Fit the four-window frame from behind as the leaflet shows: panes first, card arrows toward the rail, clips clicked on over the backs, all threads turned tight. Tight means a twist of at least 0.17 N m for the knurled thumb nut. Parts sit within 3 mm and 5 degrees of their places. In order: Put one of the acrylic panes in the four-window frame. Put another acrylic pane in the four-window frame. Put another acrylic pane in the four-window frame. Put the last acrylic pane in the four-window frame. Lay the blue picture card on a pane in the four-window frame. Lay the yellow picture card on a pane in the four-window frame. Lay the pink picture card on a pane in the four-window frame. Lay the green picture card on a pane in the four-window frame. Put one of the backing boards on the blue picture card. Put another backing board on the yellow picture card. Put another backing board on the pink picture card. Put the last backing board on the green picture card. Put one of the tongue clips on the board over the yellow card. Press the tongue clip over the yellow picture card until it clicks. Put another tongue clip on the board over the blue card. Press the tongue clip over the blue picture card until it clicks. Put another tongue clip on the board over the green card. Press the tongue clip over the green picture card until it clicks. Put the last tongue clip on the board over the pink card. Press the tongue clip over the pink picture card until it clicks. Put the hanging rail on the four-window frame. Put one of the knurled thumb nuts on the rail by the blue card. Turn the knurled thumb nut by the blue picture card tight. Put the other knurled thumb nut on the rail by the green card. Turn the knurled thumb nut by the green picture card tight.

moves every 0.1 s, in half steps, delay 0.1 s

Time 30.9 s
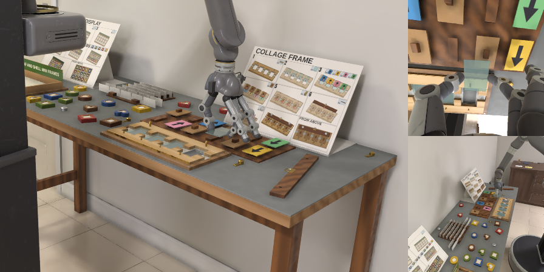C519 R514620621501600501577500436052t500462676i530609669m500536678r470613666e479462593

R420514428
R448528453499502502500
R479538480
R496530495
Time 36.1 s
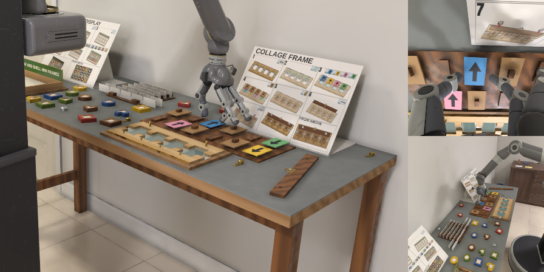C519 R515626679500600500573500432058t500458676i530625657m500540678r470622659e472488624

R501524503
R498516499
R500506500500500500500
R500502500
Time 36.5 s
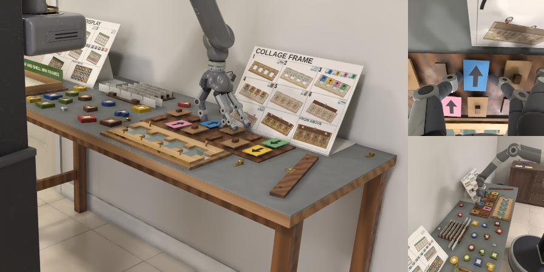C519 R515630679500600500573500432058t500458676i530625657m500540678r470622659e472491625

hold
Rm500501500
hold
Rt500504500m500496500r500503497
Rt500505500m500495500
Rt500505500
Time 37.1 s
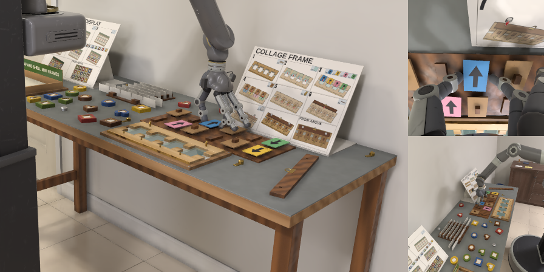C519 R515630679500600500573500432054t500460676i530625657m500538678r470621660e472491625

Rt500501500m500499500
Rt500502499i500497503m500495499r500501499
Ri500493506r500499501
R500498500t500503499i500493506r500498502
R498480499r500498502
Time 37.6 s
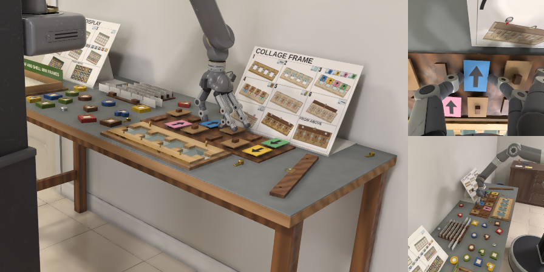C519 R515630679500600500573500432052t500461676i530620661m500536678r470619662e472491625

R491458495i500495504
R461452480
R425460462
R400476449500498500500t500503500i500498501r500499500
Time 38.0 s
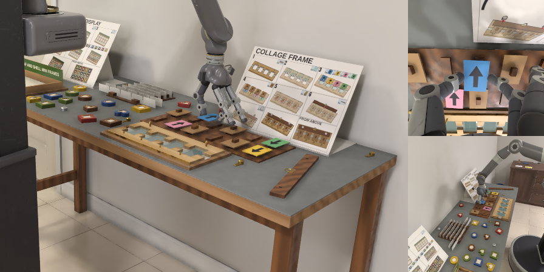C519 R509622676500600500573500432052t500461675i530615665m500536678r470616664e468477623

R390492444e465432493
R386500442499498502500i500498501r500501499
R388500443i500497502
R386500442497498501500
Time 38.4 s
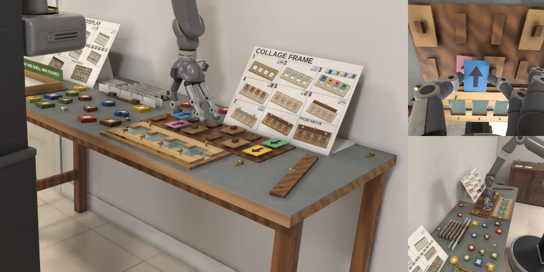C519 R485620664500600501574500433052t500462676i530612666m500536678r470611668e459463623

R386500442
R391506445499498502500
R403514448
R439530466
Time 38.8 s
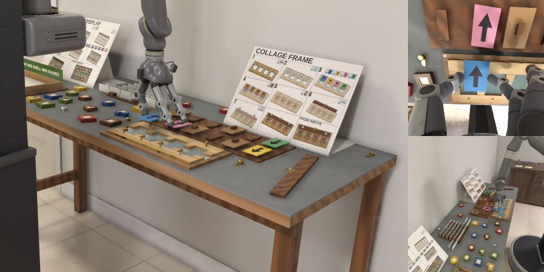C519 R460621652500600501575500434052t500462676i530610668m500536678r470612667e447457628

R473540486
R493530496
R500512500
hold
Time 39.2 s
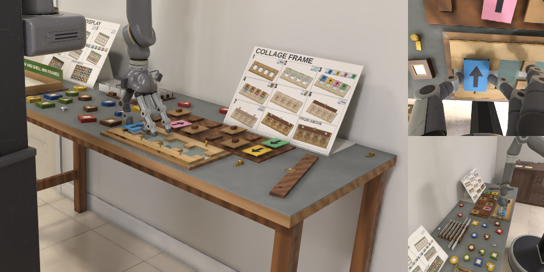C519 R454628649500600500575500434052t500462676i530610668m500536678r470612667e446462632

hold
hold
R500504500
R499508502
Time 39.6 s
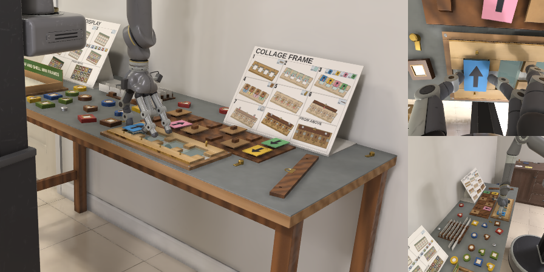C519 R454628649500600500575500434052t500462676i530610668m500536678r470612667e446462632

R499508502
hold
R501502498
R500502500
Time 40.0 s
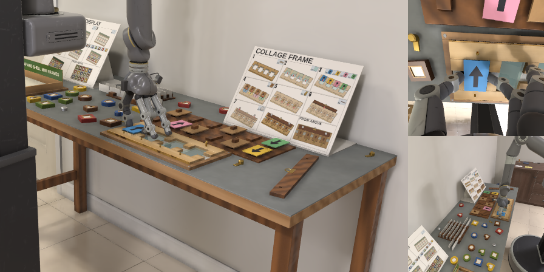C519 R454629649500600500575500434052t500462676i530610668m500536678r470612667e446463633

R500502500
hold
hold
R500502500t500502500m500497500r500503498
Rt500501500m500499500r500501499
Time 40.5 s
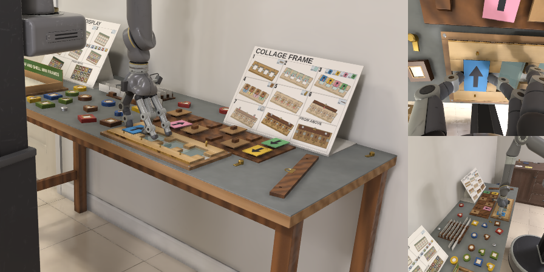C519 R454629649500600500575500434052t500462676i530610668m500536678r470612667e446463633

R500500500t500499500m500501500r500501500
Rt500498500m500502500
R500498500t500497500m500503500r500499501
R500496500
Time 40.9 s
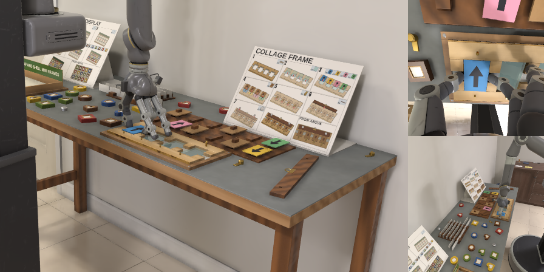C519 R454630649500600500575500434054t500461676i530610668m500538678r470613666e446463633

Rt500498500i500507495r500506495
Ri500510492r500508494
Ri500511492r500509493
Ri500508494r500507494
